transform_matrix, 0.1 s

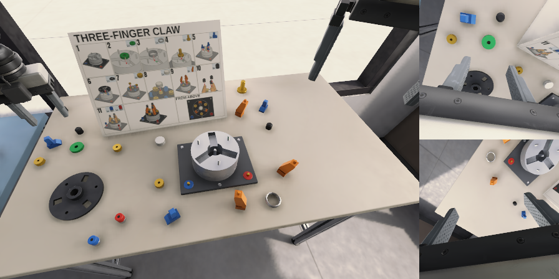R 337 -208 333, 0 0 -100, 45 89 1, 110. L 464 410 144, 0 0 -100, 45 -89 0, 61. Base. Head 0 52. Camera 115 0 487, 62 0 -78, 0 -100 0
right matrix: -0.895 0.447 0.002 0.337 0.447 0.894 0.005 -0.208 0.000 0.005 -1.000 0.333; gripper: 0.110
left matrix: 0.894 0.447 -0.004 0.464 0.447 -0.894 0.000 0.410 -0.004 -0.002 -1.000 0.144; gripper: 0.061
base: 0.000 0.000 0.000
head: -0.001 0.902

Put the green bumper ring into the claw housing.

right matrix: -0.848 0.531 0.002 0.338 0.531 0.848 -0.004 -0.249 -0.004 -0.002 -1.000 0.310
left matrix: 0.833 0.553 -0.004 0.468 0.553 -0.833 0.000 0.416 -0.004 -0.002 -1.000 0.099
